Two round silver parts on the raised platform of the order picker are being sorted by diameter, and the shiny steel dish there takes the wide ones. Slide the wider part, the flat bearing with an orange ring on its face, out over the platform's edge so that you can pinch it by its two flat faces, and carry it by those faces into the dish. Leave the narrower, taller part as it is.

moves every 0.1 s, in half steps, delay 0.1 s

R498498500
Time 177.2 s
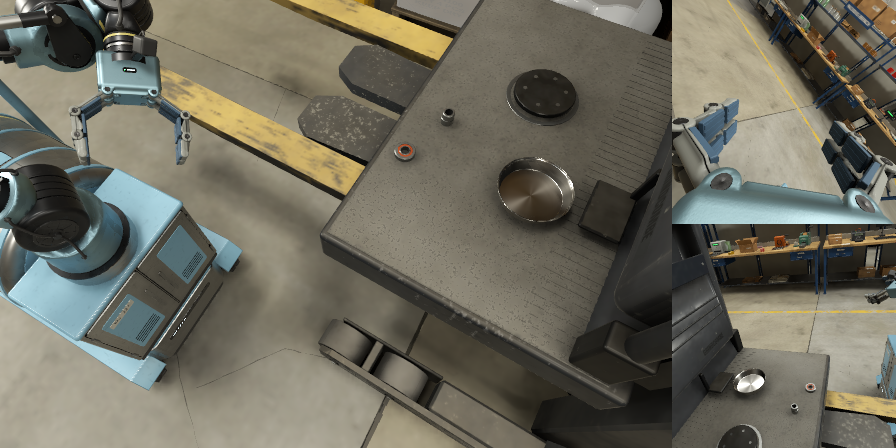C565 R417640349511534406413457475120

R508502508504500494500
R527508514509498485500
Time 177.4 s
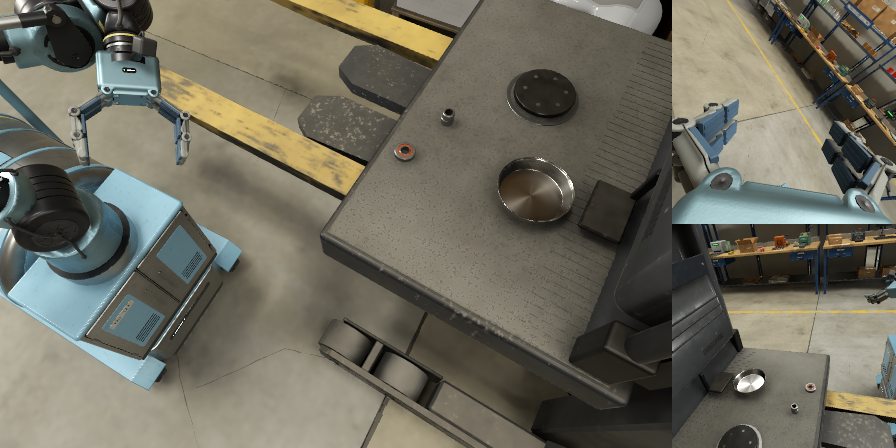C565 R418640350512535407412460474120

R549514523517498477500
R564518528522498473500
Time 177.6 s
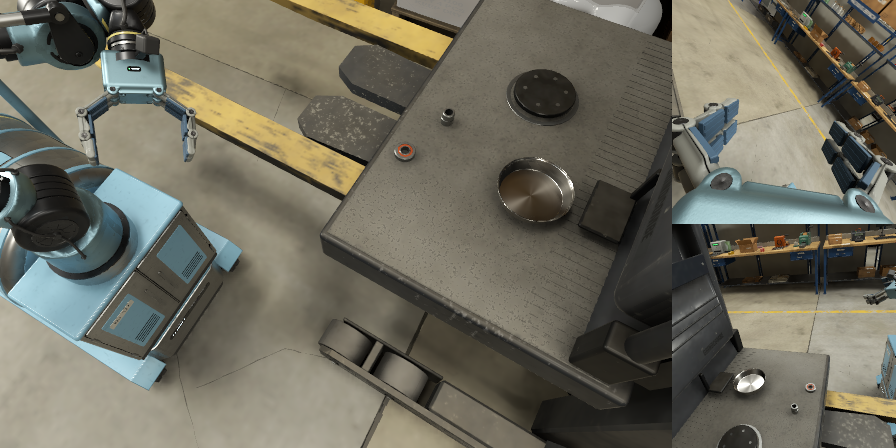C565 R422642352514538409410467472120

R574522534524498469500
R576524534526498466500
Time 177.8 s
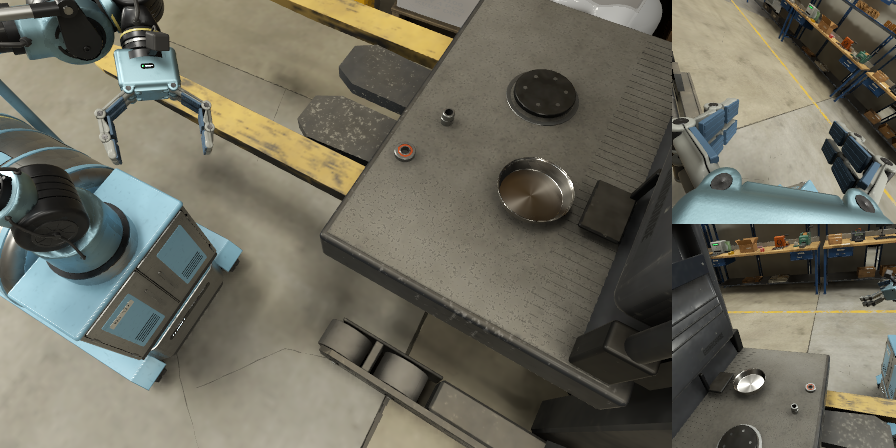C565 R432645356520545413407482469120

R578528536528500466500
R580528535528502468500
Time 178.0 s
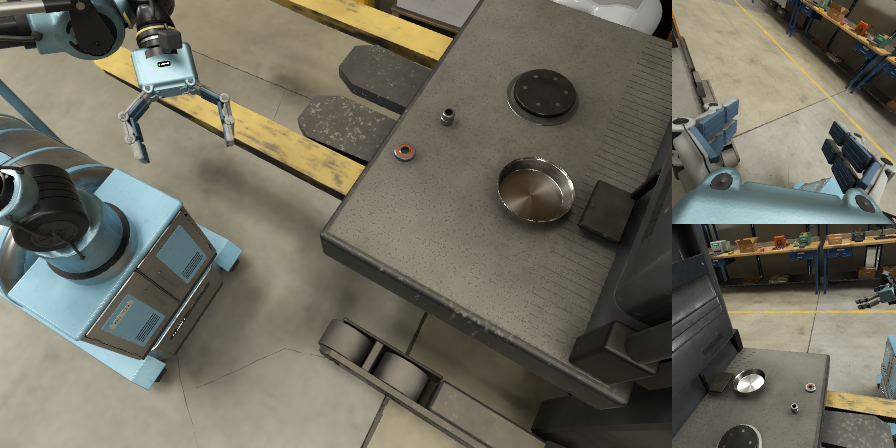C565 R440648359525551418405496468120

R582530537528502470500
R584532537530502470500
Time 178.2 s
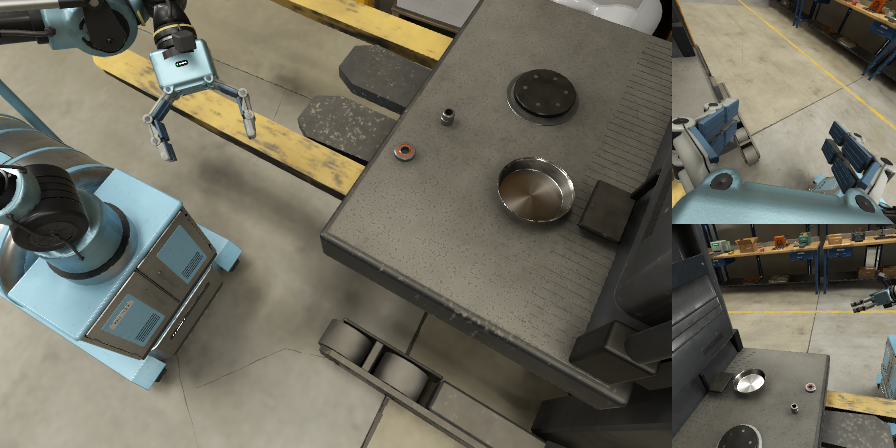C565 R448651363529556422405508470120

R586536539530504470500
R588538539532506470476
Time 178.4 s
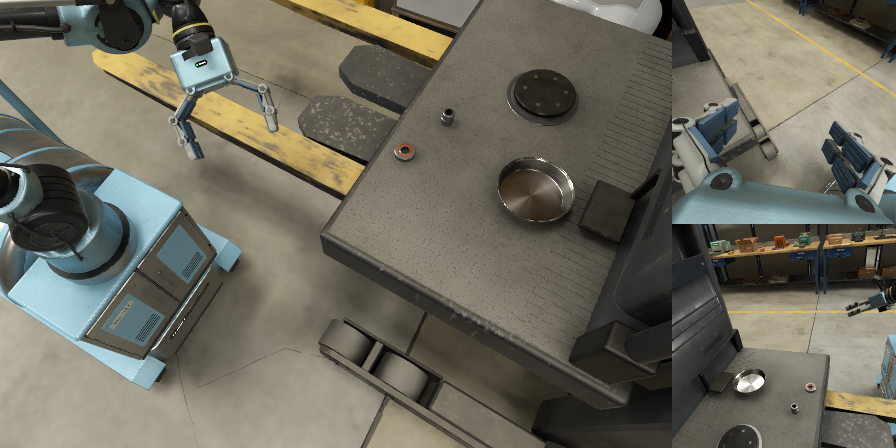C565 R455654366533560427406518472120

R590540541532506472500
R590540539532508472460
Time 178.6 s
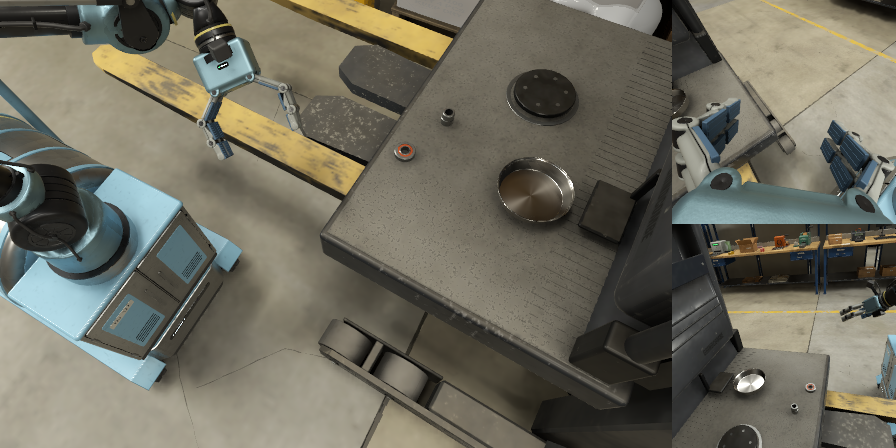C565 R464658370537564433407529478100

R594544541531510474471
R597548543533510474467
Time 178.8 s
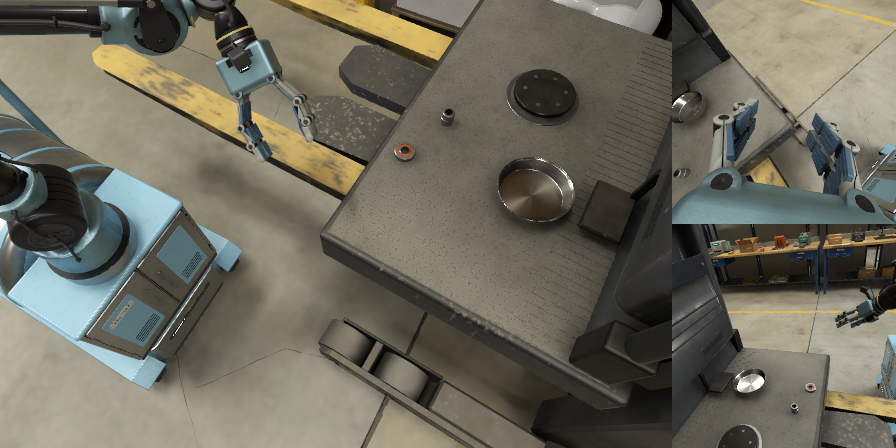C565 R473662374540568438409540485072

R599552544533512476500
R599552542533512476463
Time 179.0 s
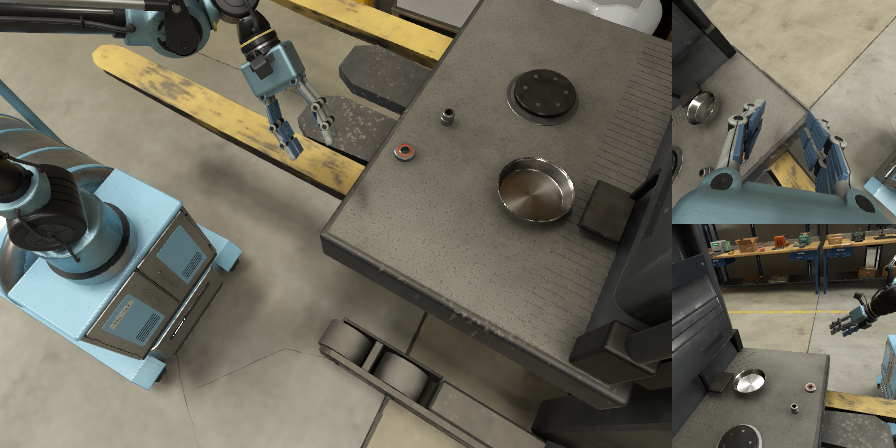C565 R483668378543571444413548494048

R599554542531512478500
R596556541531514478463
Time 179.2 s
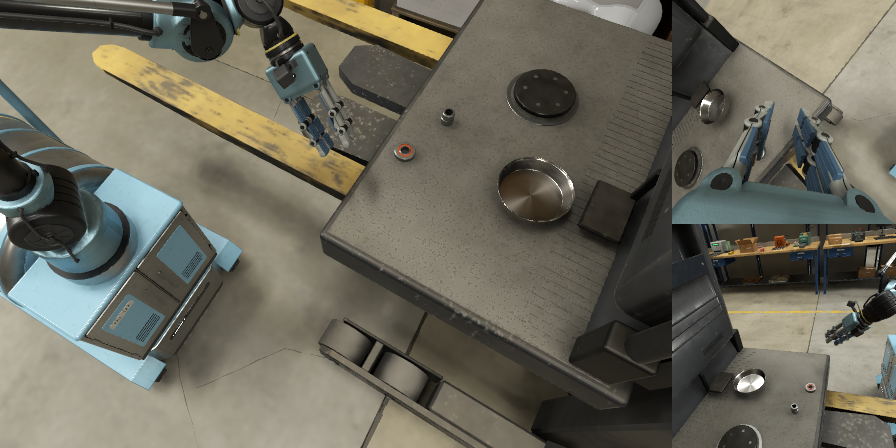C565 R496675384547574451417556506021

R597560543531514478500
R597560543531514480500
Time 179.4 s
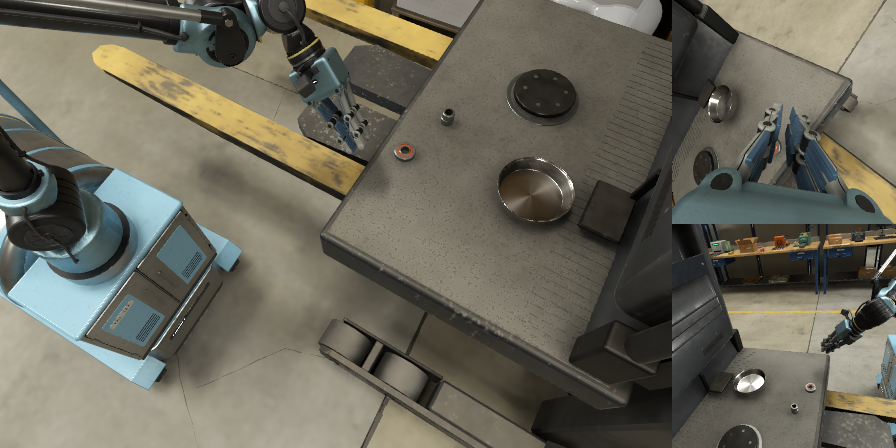C565 R505681388550575456422561516000

R594560541529514480500
R592560541529514482500
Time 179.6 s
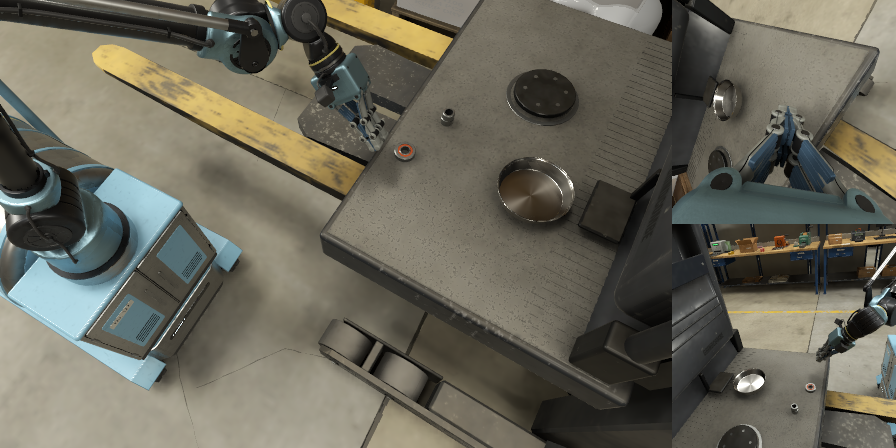C565 R513686391551576460426563524000

R580554535525514485500
R564544528519510487500
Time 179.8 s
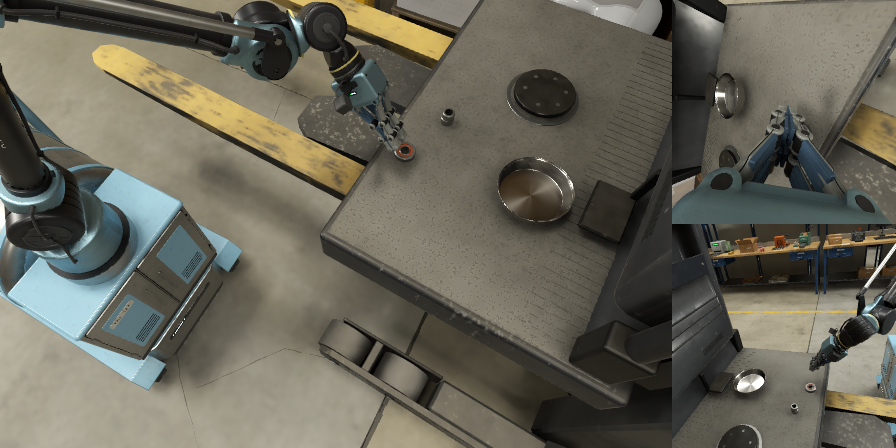C565 R521692395553577464431564534000

R539526518512506491500
R517510509506502496500
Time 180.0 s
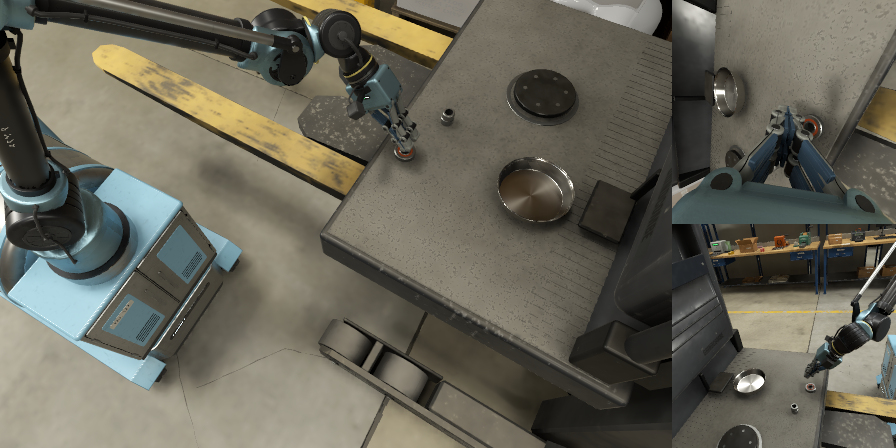C565 R526695397555576466434565538000

hold
hold
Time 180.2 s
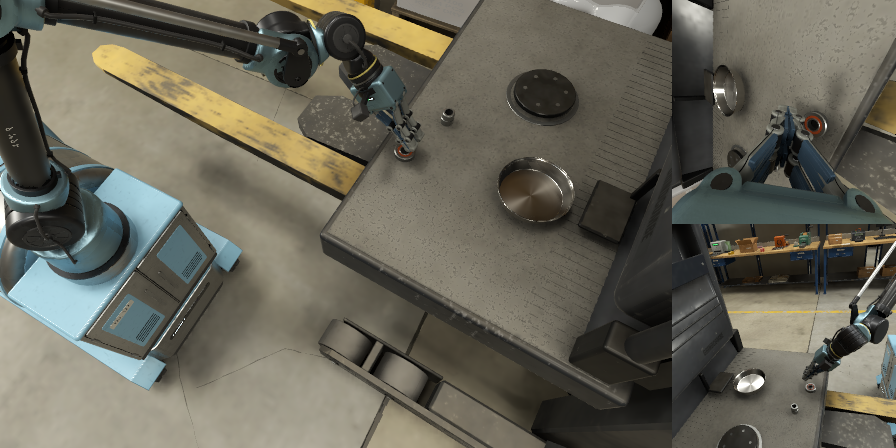C565 R527696397555576467434564539000

R498498500
hold
hold
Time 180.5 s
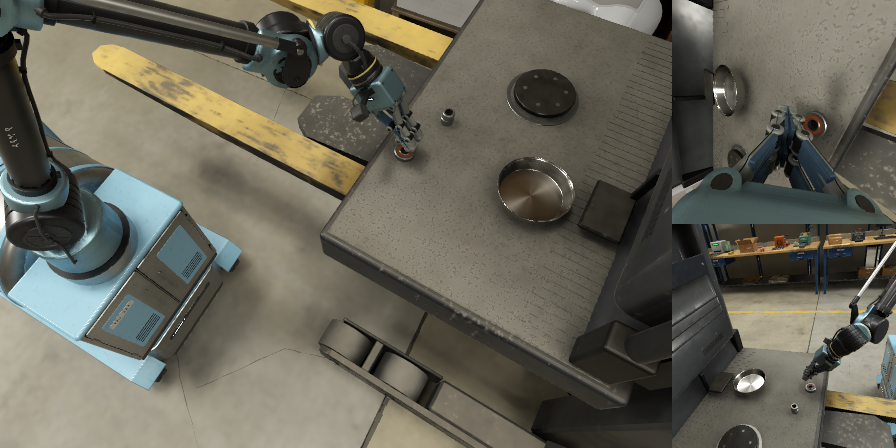C565 R527696397555576467434564539000

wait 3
R496496504
hold
hold
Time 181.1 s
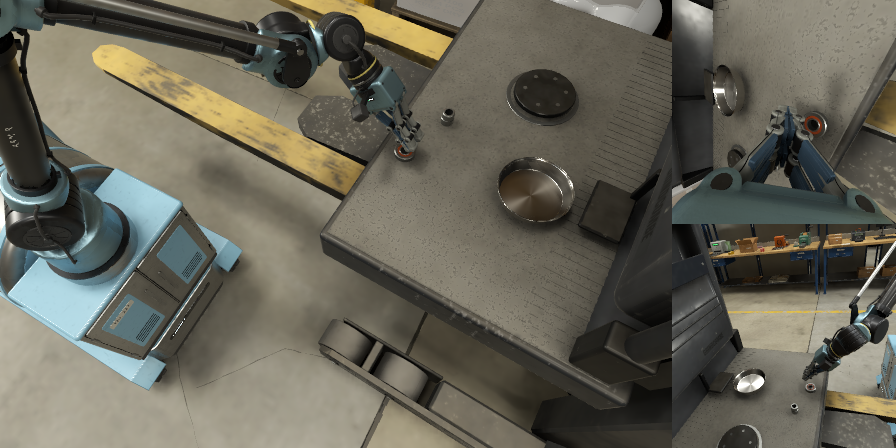C565 R527695397555576467434564539000

hold
R516514497
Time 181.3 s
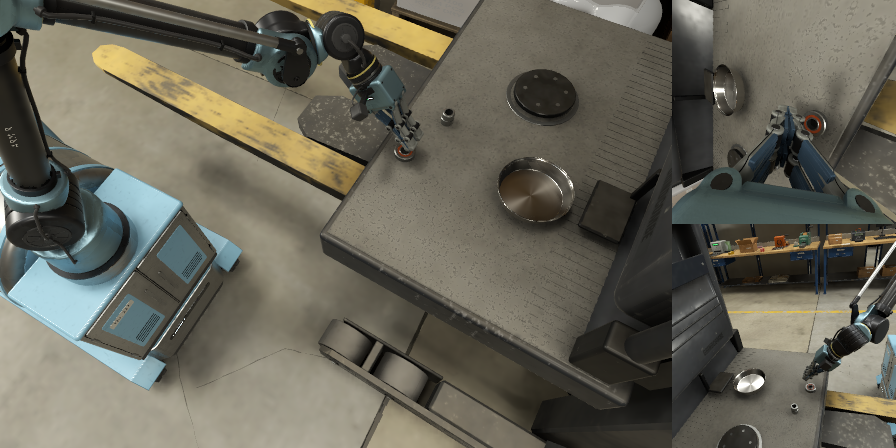C565 R527696397555576467434564539000

R532534494500502500500
R538554492
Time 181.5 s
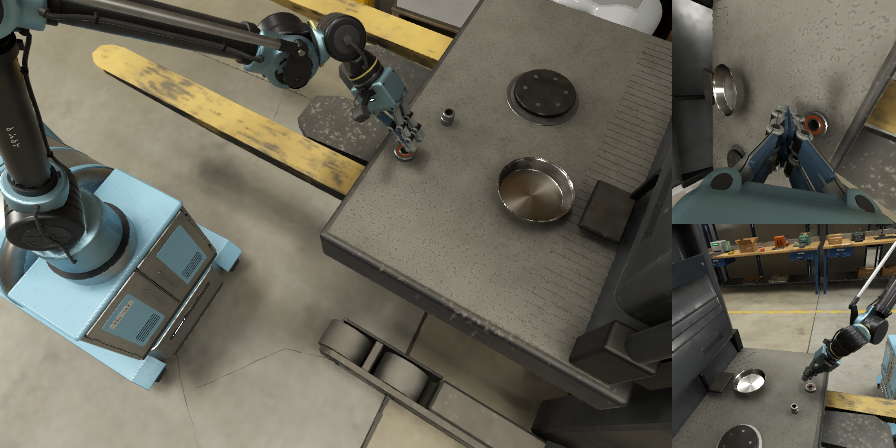C565 R531700397555576467434564539000

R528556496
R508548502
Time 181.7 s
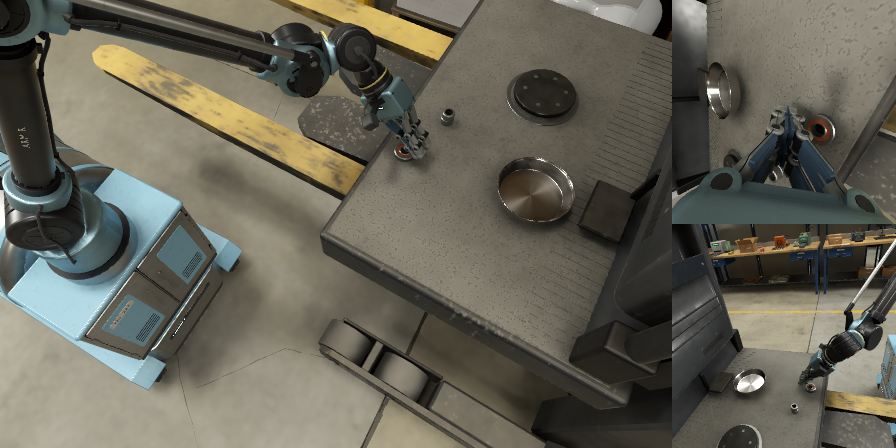C565 R533706396555576467435564539000

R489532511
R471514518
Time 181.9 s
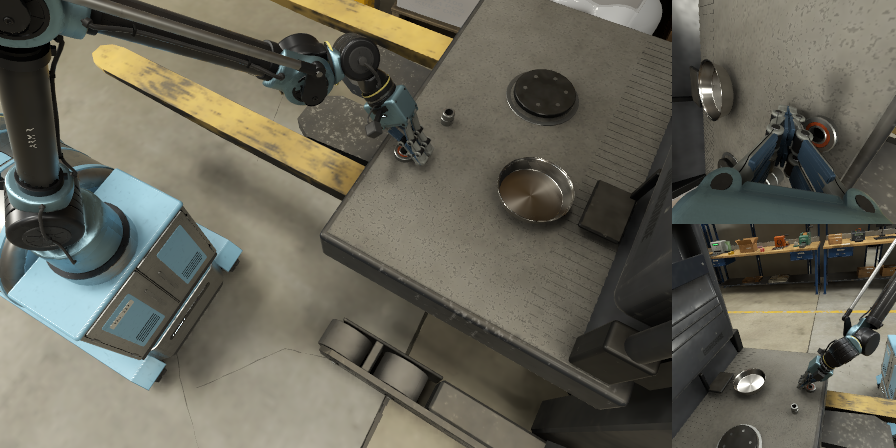C565 R532709397555576467435565539000

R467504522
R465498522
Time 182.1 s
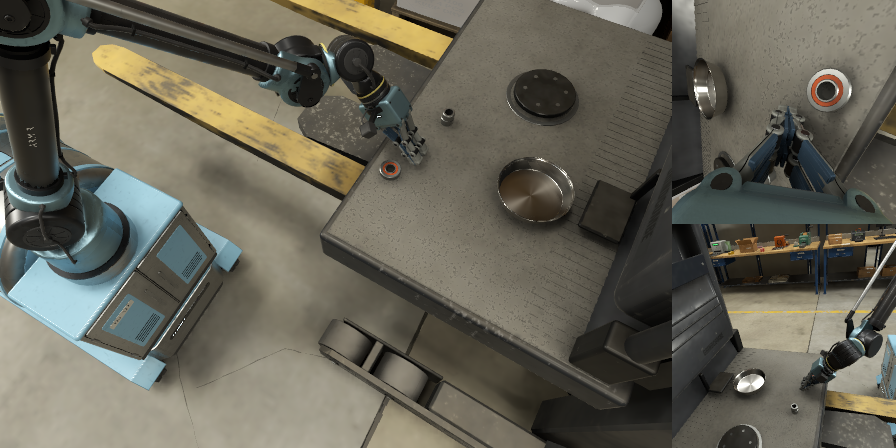C565 R528710399555576467435565539000

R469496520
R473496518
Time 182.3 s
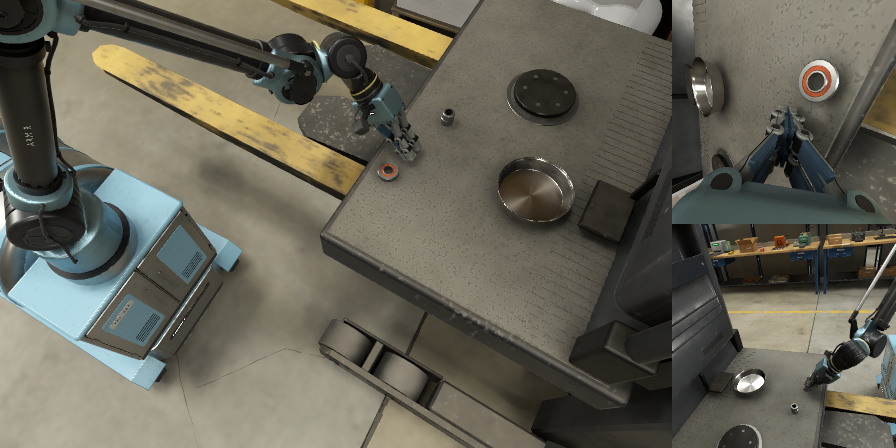C565 R526709401555576467435565539000

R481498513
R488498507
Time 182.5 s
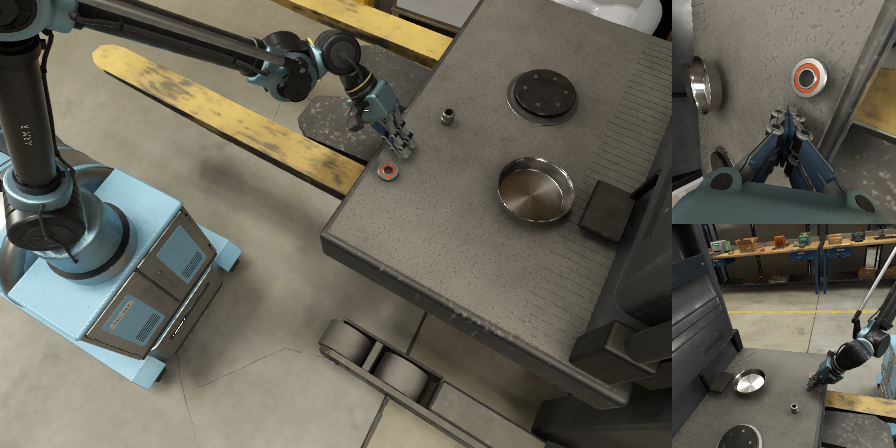C565 R524709402555576467435565539000

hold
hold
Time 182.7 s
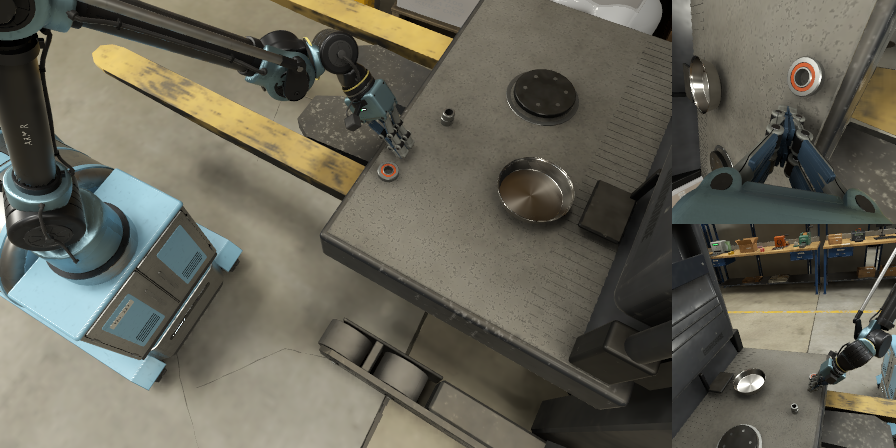C565 R523709402555576467434564539000

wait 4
R498458502
R498424498
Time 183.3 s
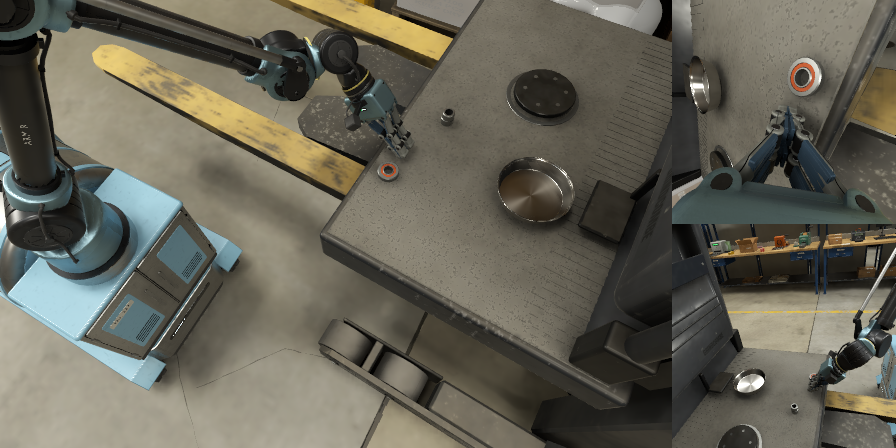C565 R524707402555577467434564539000

R497426484
R500458466
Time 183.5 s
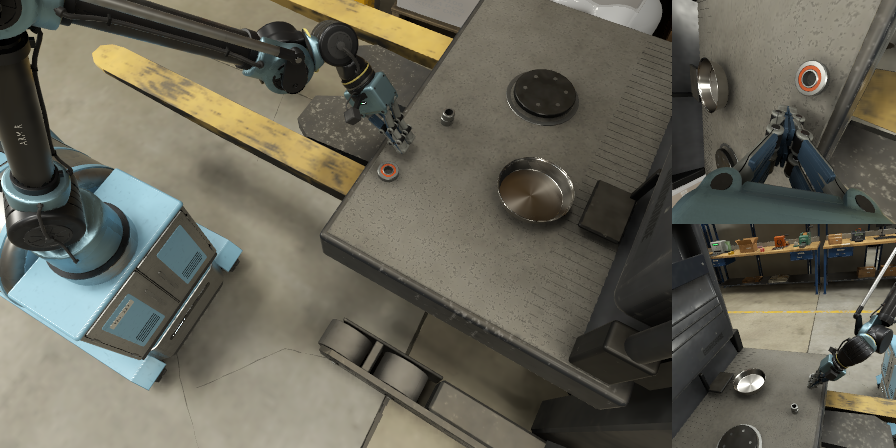C565 R523700402555577467434564540000

R501478446
R498486434
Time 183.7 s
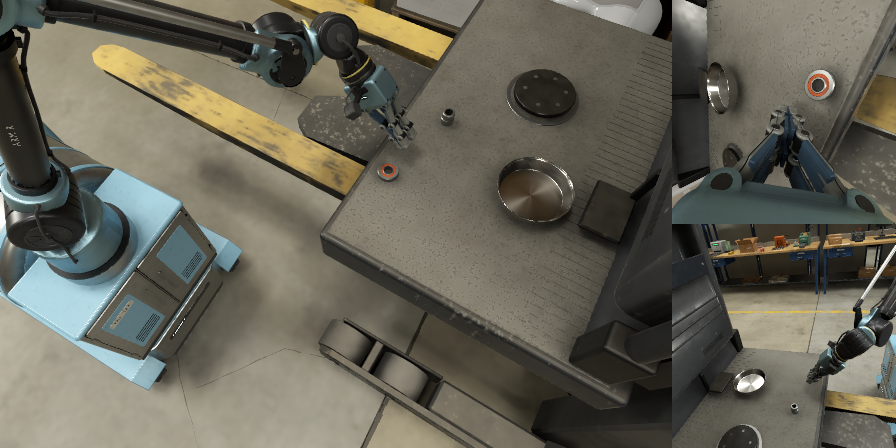C565 R524697398555577467434564540000

R501496440
R499502456
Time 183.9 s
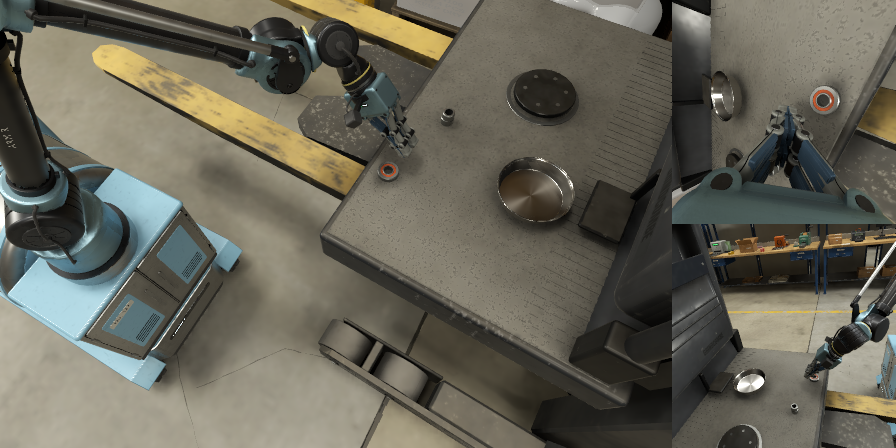C565 R524696389555577467434564540000

R499502476500500500500
hold
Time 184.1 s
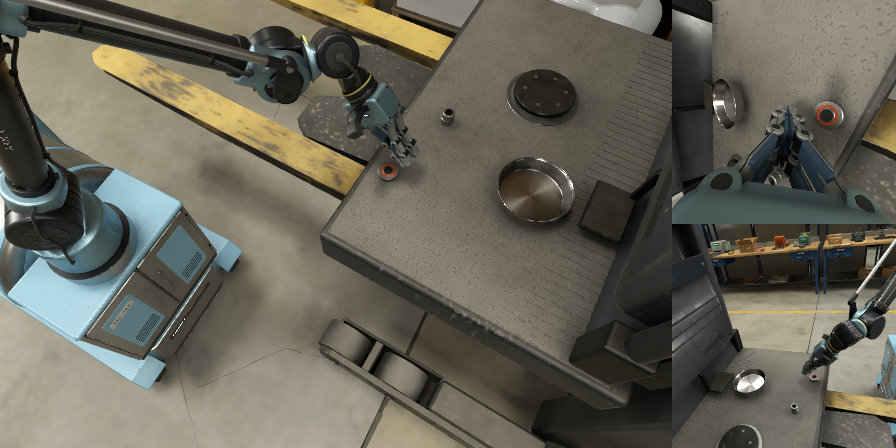C565 R524697387555577467434564540000

hold
hold
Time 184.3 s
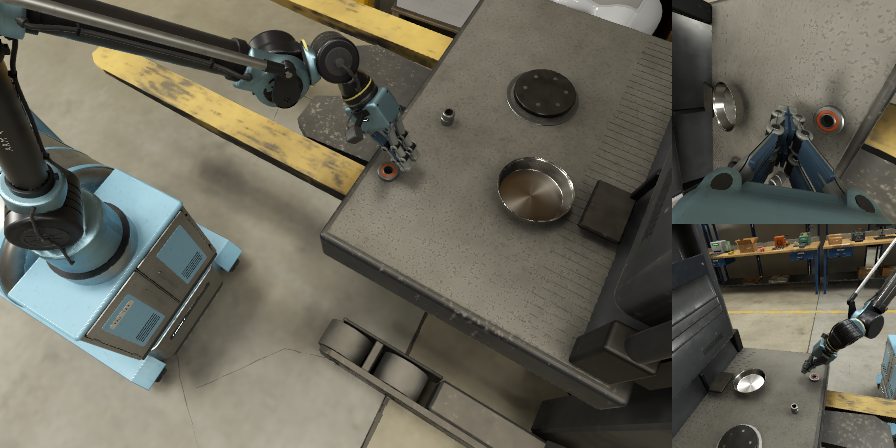C565 R524697386555577467434564540000

hold
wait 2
R500522492
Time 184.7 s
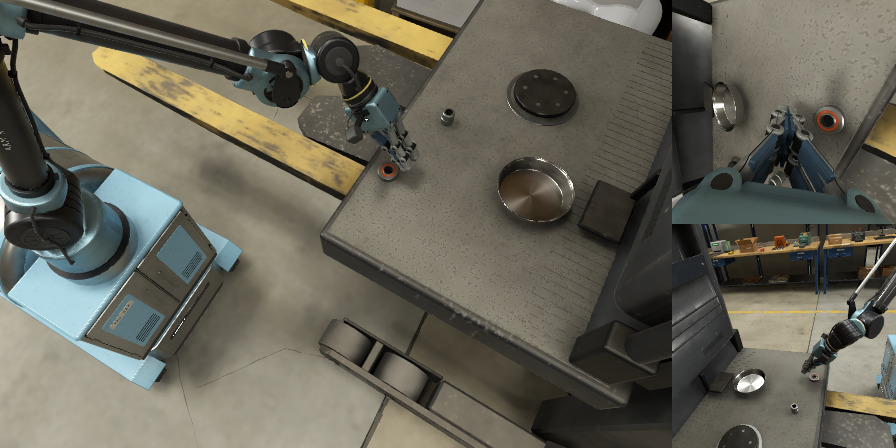C565 R524697386555577467434564540000

R499546484
R497562484
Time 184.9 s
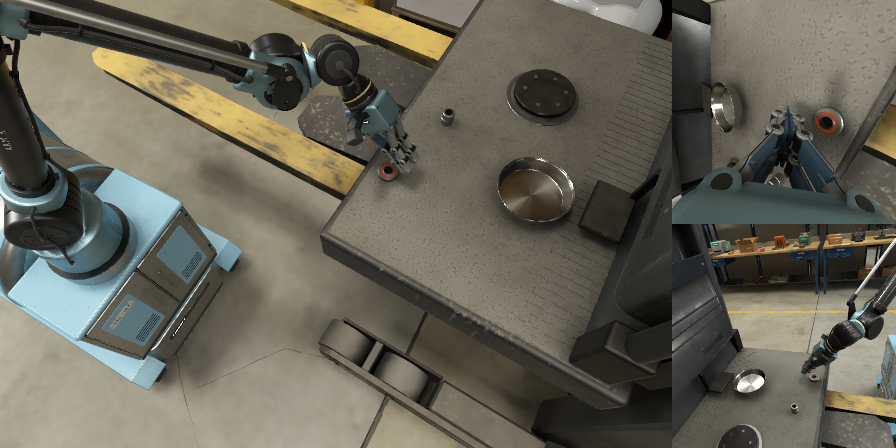C565 R524703384555577467434564540000

R492556496
R482536507
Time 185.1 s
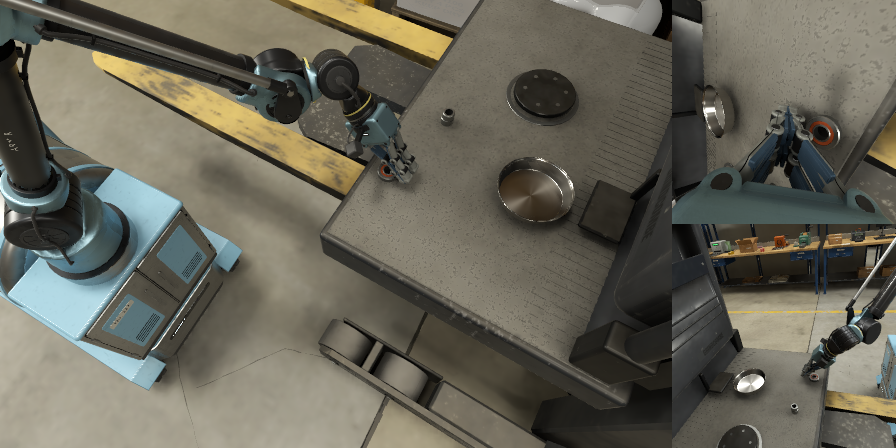C565 R523709384555577467434564540000

R473512516
R467498522
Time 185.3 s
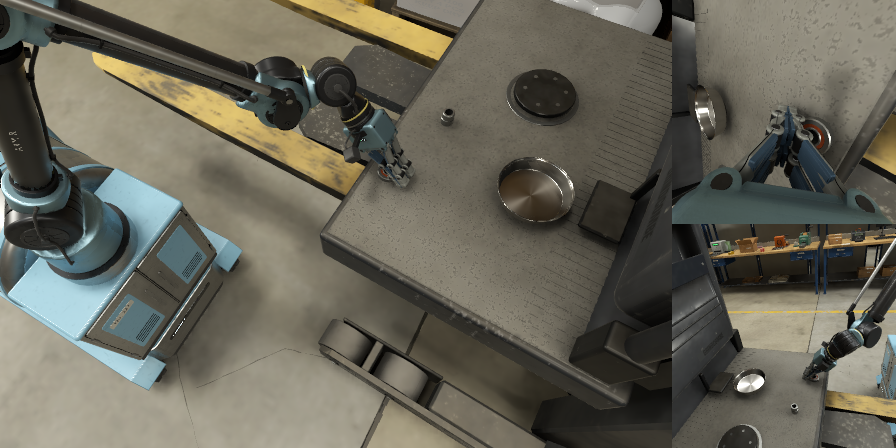C565 R520710385555577467434564540000

R467498522
R473498518
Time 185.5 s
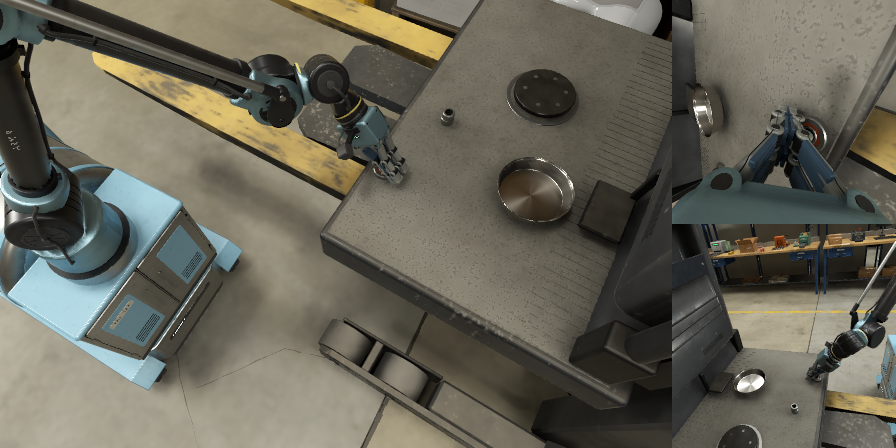C565 R517710387555577467434564540000

R479498513
hold
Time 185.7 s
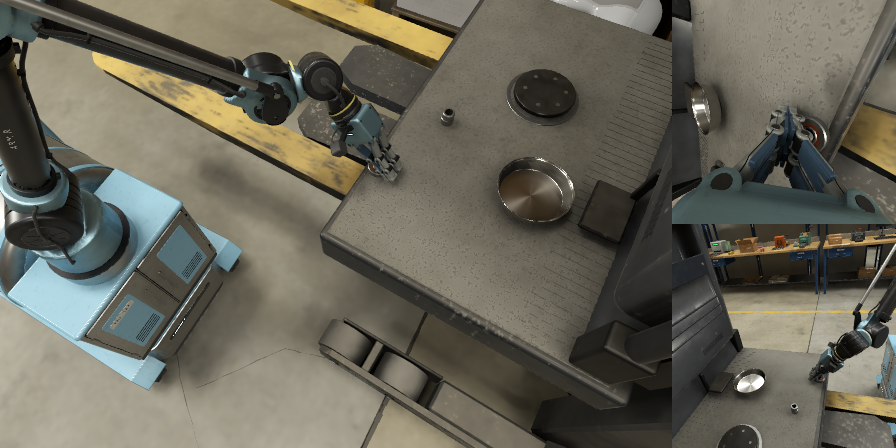C565 R516710388555577467434564540000

R494498502
hold
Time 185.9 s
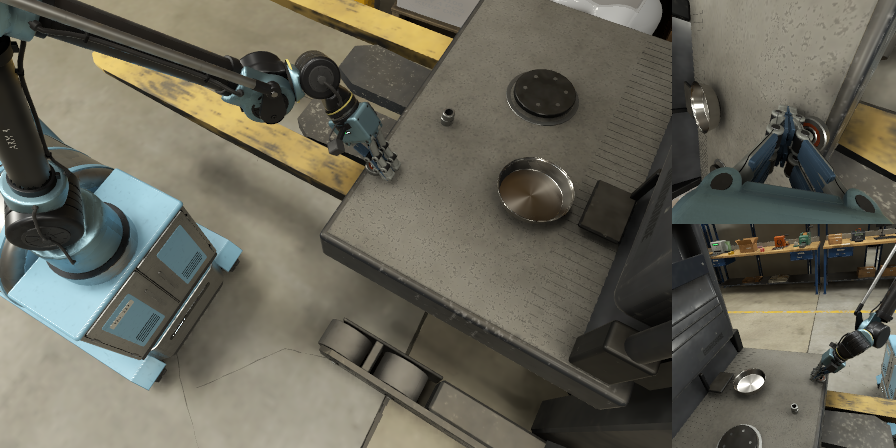C565 R515710388555577467434564540000

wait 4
R496498504
R492498506
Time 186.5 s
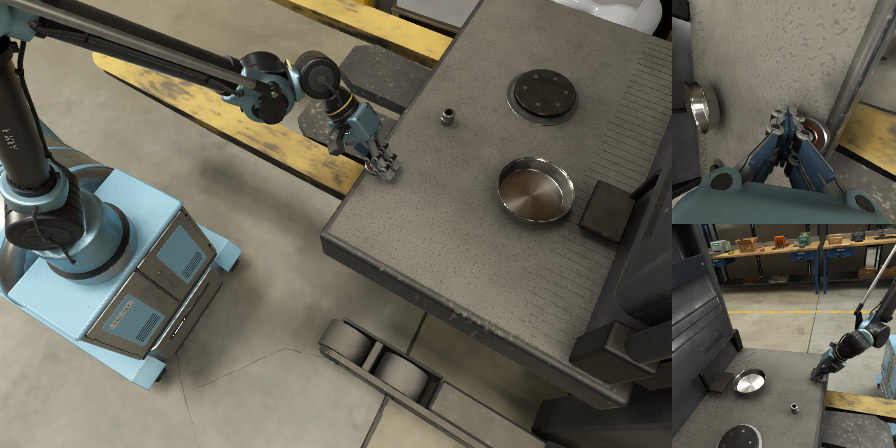C565 R515710388555577467434564540000

R490498507
R492498504
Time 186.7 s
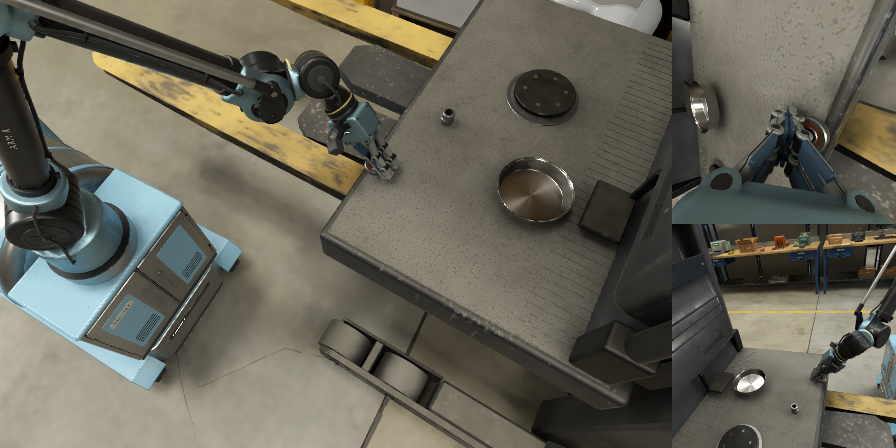C565 R514710389555577467434564540000

hold
R496494502498500498500
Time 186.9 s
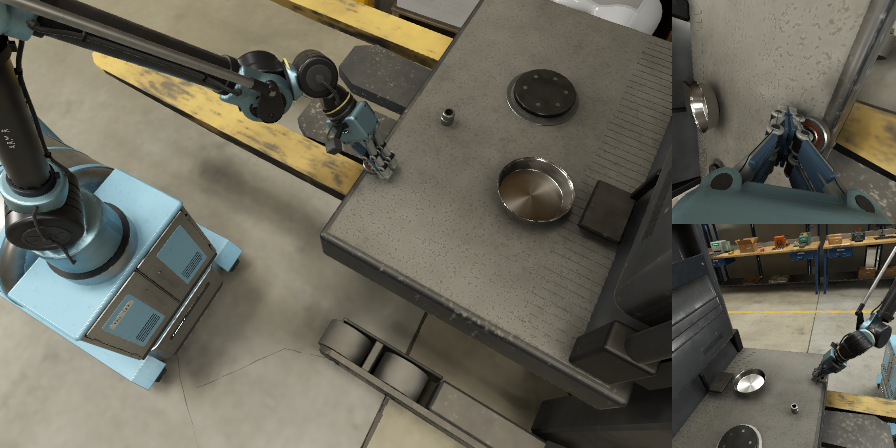C565 R514710389555577467434564540000

R498474502493500490500
R494454504489500481515
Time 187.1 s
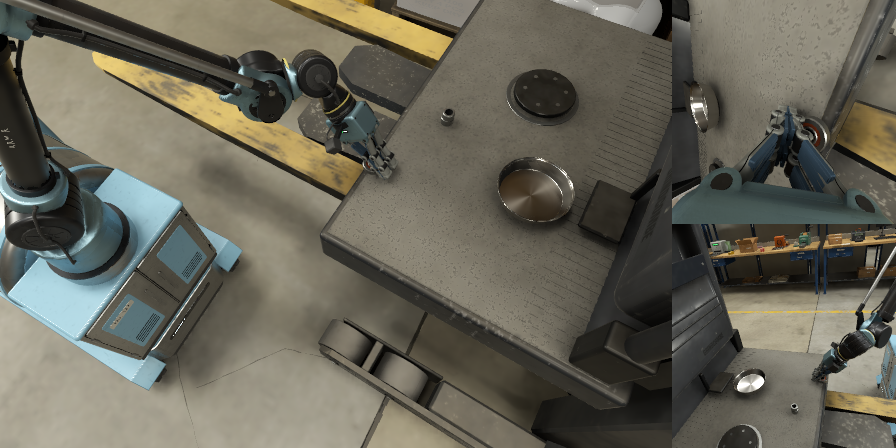C565 R514709389556576466435565539000

R479452513484500473500
R461466526480500467530
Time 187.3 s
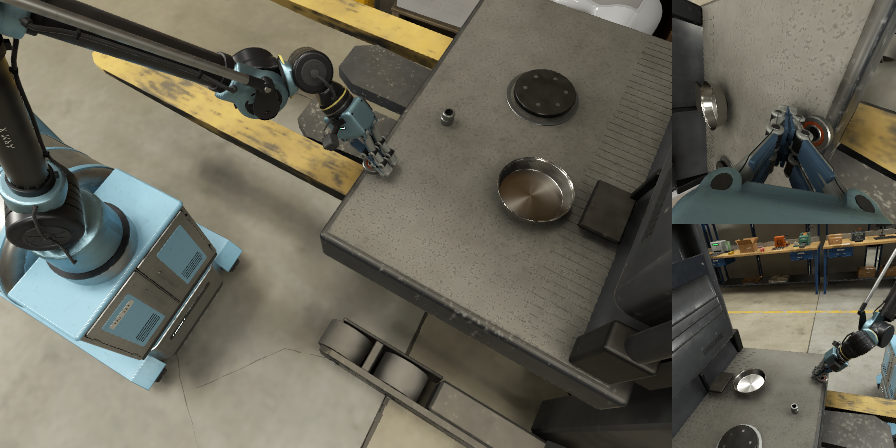C565 R513703390563568462442573535015

R448482535476500465500
R442492539476500463520
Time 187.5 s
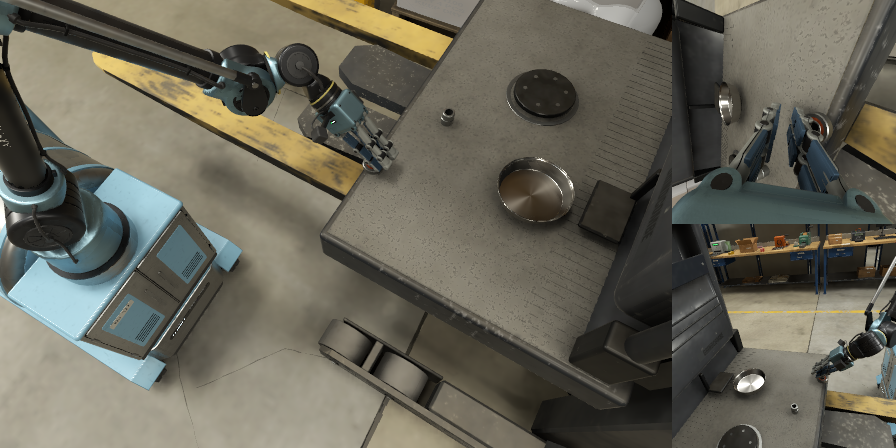C565 R508701393571557458452582529031

R442496539478500465500
R446498537480500467509
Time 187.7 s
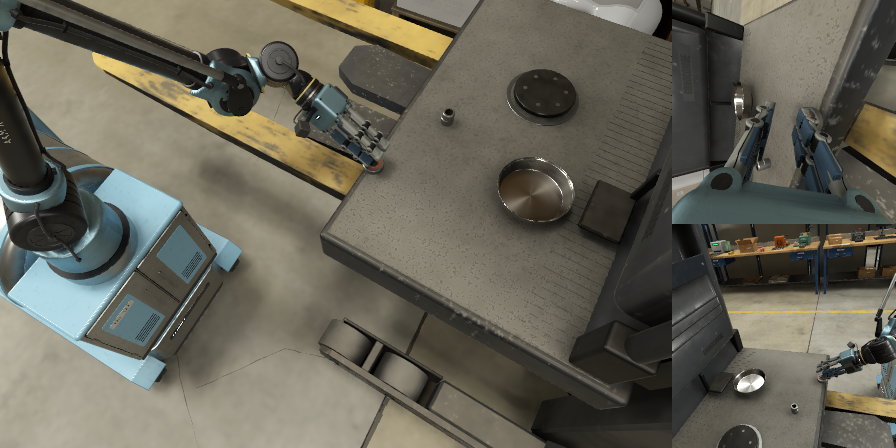C565 R502701397577544454463590522047

R459508526487500477500
R475516515491500486500
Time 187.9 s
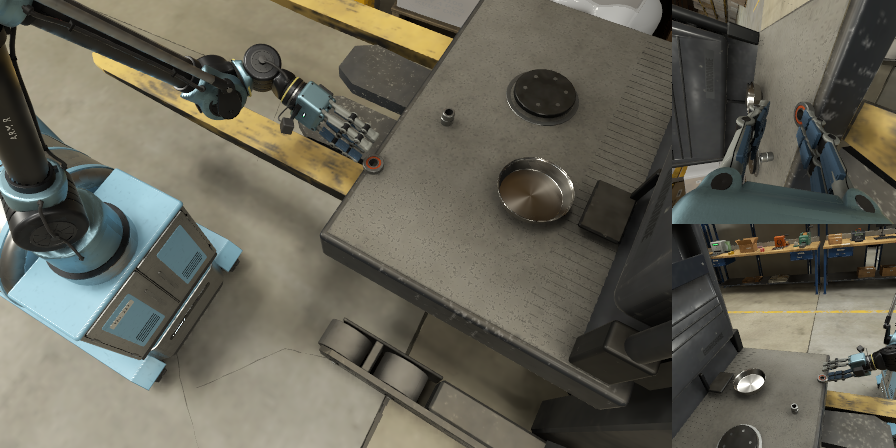C565 R497701400581533452472594517051

R488514507
hold
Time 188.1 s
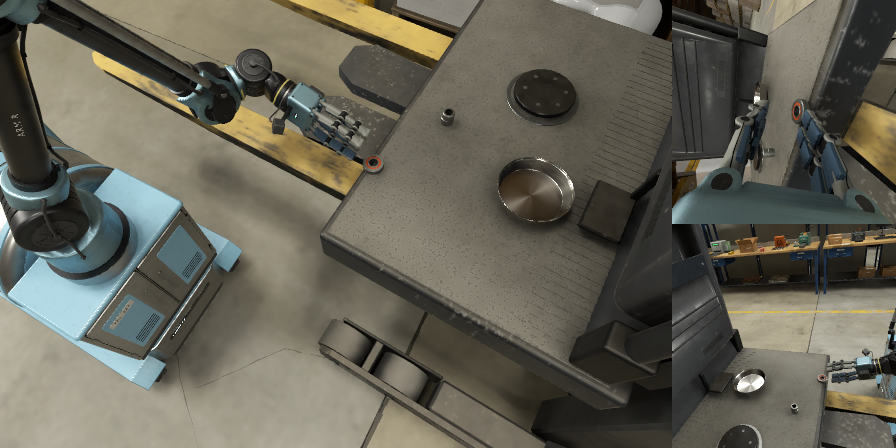C565 R496703400582531452474595516051

hold
hold
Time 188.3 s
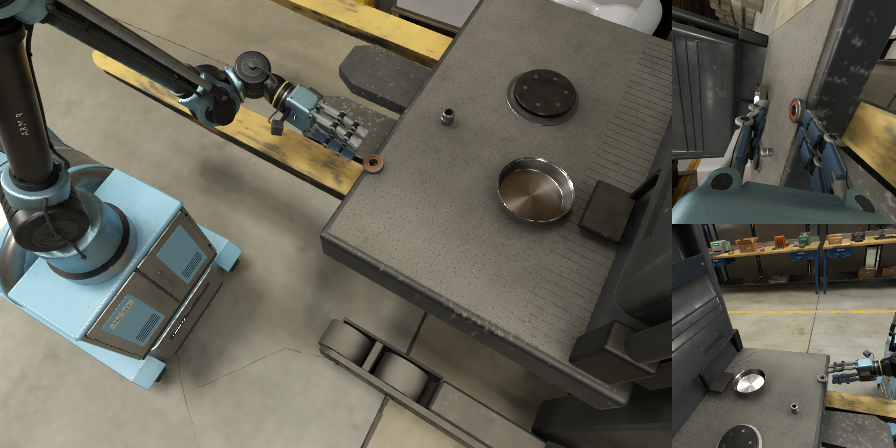C565 R496703400582531451473595516051

hold
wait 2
R506516496
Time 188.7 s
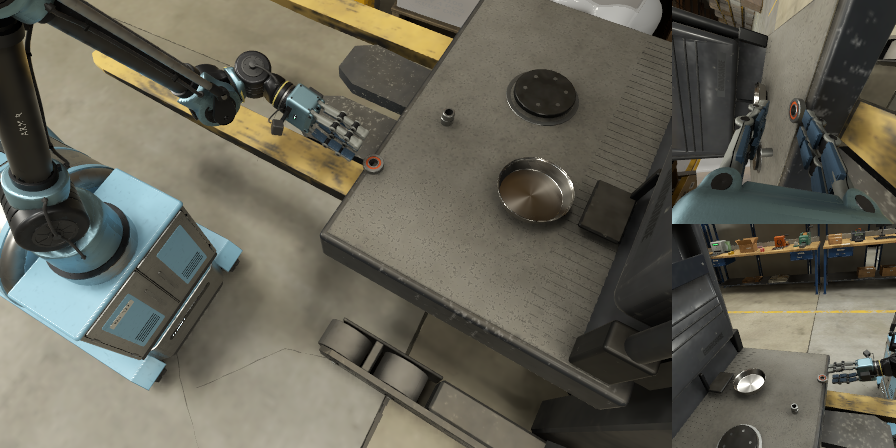C565 R496703400582531451473595516051

R512532491
R517534487
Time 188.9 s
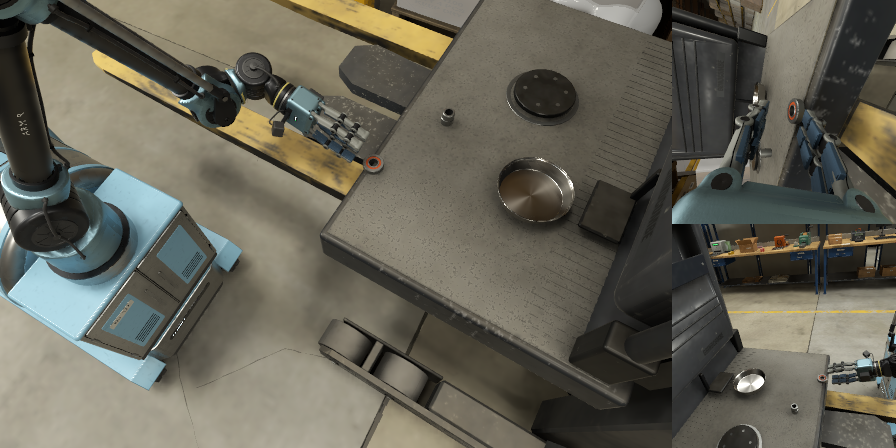C565 R497707399582531451473595516051

R517520487500502500500
R515508489
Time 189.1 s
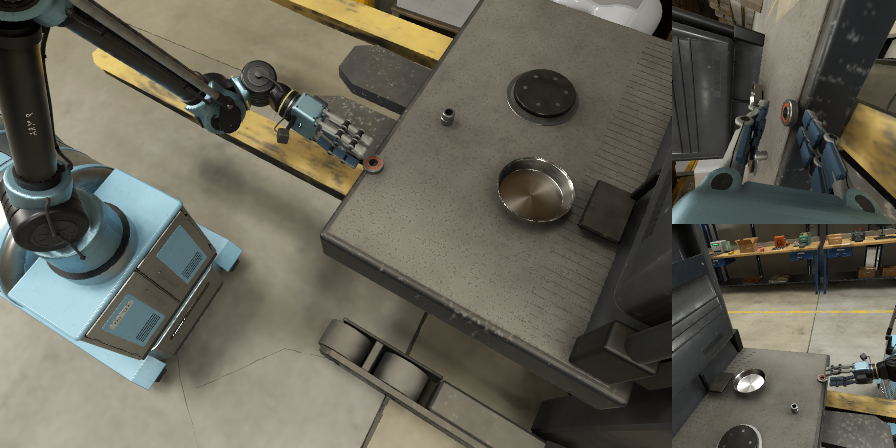C565 R499709398582531451474595516051

R512500493
hold
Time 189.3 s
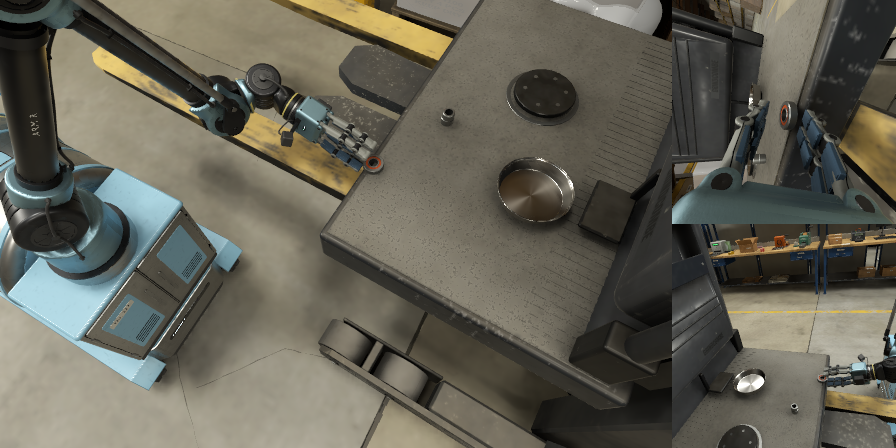C565 R501709397581531451474595516051

hold
hold
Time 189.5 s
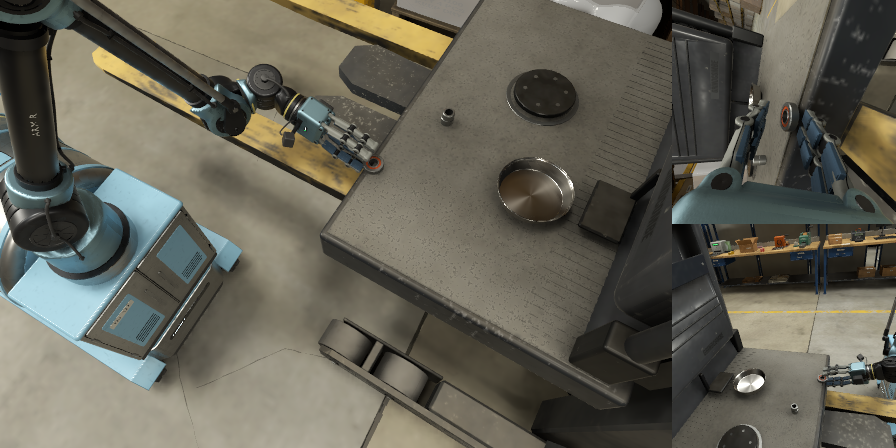C565 R501709397581531451473595516051

R500498502500500500460
R500498500500500500460
R498498500500500500460
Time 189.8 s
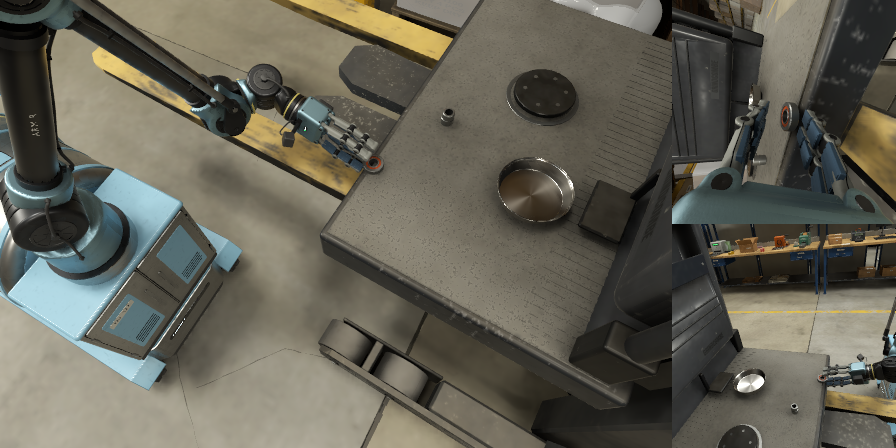C565 R501709397581531451473595517040

R500498500498500498460
hold
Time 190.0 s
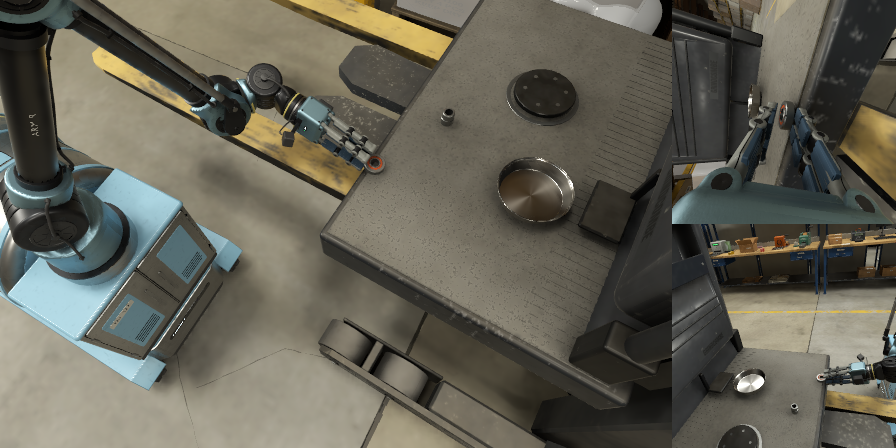C565 R501709397581531451473595517014

hold
R502490498
